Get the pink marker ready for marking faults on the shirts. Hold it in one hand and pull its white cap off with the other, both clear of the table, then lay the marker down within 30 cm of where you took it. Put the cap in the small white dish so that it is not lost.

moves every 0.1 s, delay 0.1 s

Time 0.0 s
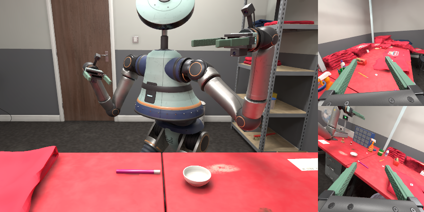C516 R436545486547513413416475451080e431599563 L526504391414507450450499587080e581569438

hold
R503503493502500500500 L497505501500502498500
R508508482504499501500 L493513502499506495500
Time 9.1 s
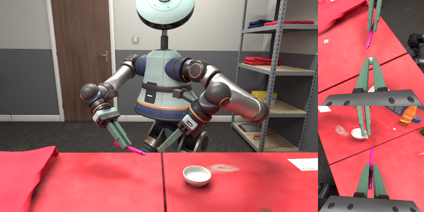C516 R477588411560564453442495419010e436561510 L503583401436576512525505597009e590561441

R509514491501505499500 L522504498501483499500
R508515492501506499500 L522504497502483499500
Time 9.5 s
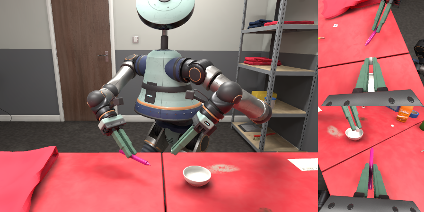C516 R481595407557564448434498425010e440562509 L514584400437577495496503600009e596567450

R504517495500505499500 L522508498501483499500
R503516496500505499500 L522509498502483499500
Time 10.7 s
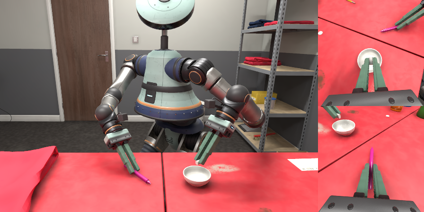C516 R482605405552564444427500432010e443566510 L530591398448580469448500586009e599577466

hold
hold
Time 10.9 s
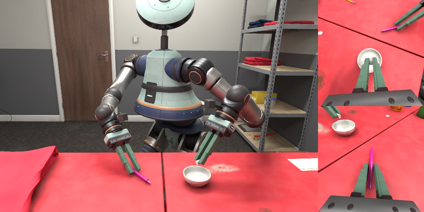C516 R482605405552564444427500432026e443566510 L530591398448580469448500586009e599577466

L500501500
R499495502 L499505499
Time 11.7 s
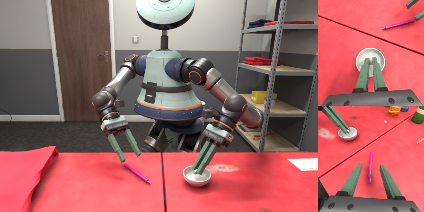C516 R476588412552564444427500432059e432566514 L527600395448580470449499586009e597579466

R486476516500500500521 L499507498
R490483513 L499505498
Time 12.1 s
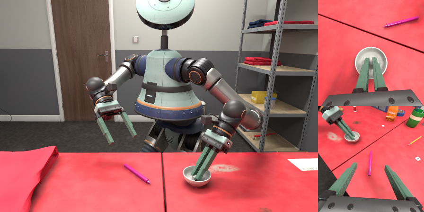C516 R471581417552564443426500432080e425565518 L527602395448580469449500586009e597579467

L500500500
hold
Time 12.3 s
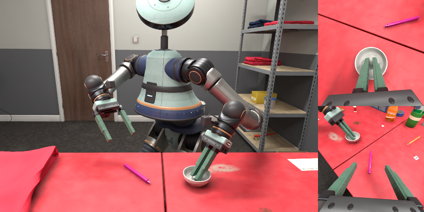C516 R471580418552564444427500432080e426566518 L527602395448580469449500586009e597579467

R500500500
L500500500500500500510
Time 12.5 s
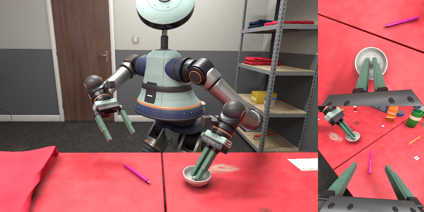C516 R471580418552564444427500432080e426566518 L527602395448580469449500586009e597579467

hold
hold
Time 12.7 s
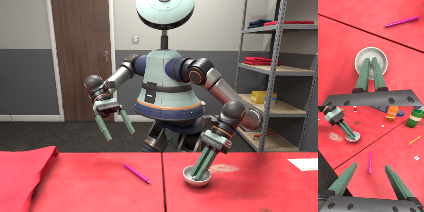C516 R471580418552564444427500432080e426566518 L527602395448580469449500586019e597579467

hold
L500499500
L501494501
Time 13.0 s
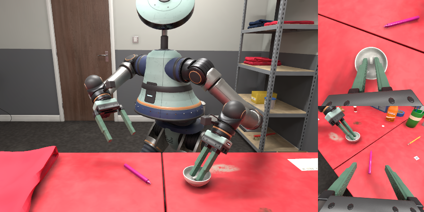C516 R471580418552564444427500432080e426566518 L527602395448580469449500586019e597579467

L502487502500500500508
L505479503
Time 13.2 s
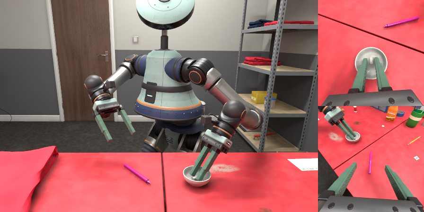C516 R471580418552564444427500432080e426566518 L527599395448580469449500586024e597578466

L508471505500500500521
L511463508
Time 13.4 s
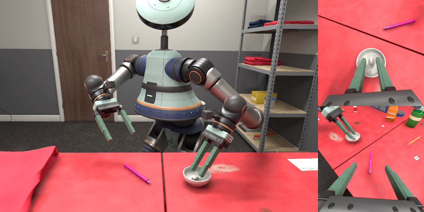C516 R471580418552564444427500432080e426566518 L529595395448580469448500586032e598577465

L514460509500500500526
L514464509
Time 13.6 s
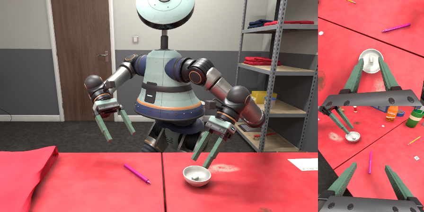C516 R471580418552564444427500432080e426566518 L531586397448580469448500586049e599575464

L513471508500501500526
L510479506
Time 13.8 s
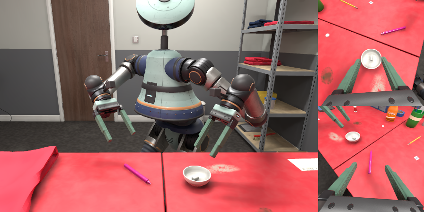C516 R471580418552564444427500432080e426566518 L535579399448580469448500586066e600573463

L507487504
L503494502
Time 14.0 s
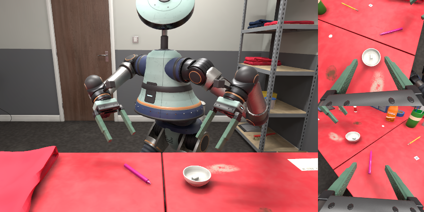C516 R471580418552564444427500432080e426566518 L537574401448580469449500586079e600573462

L501498500
hold
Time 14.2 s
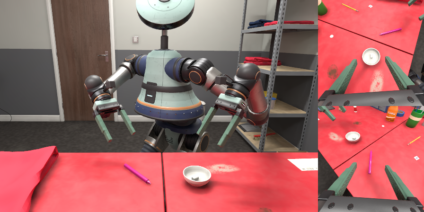C516 R471580418552564444427500432080e426566518 L537574401448580469449500586079e600573462

hold
hold
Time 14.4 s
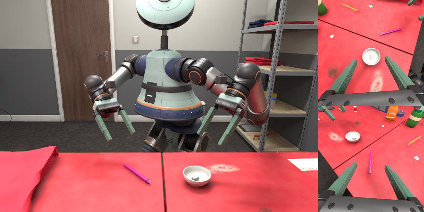C516 R471580418552564444427500432080e426566518 L537574401448580469449500586079e600573462

hold
hold
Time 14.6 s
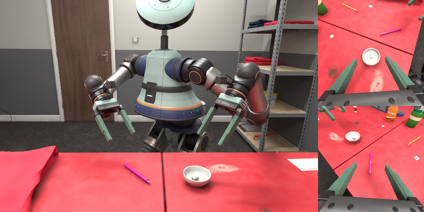C516 R471580418552564444427500432080e426566518 L537574401448580469449500586079e600573462

hold
hold
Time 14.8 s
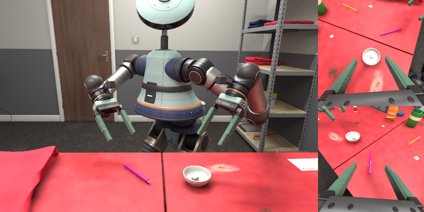C516 R471580418552564444427500432080e426566518 L537574401448580469449500586079e600573462

hold
hold
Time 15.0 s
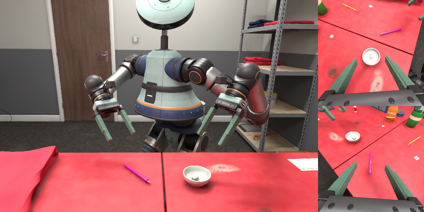C516 R471580418552564444427500432080e426566518 L537574401448580469449500586079e600573462

done
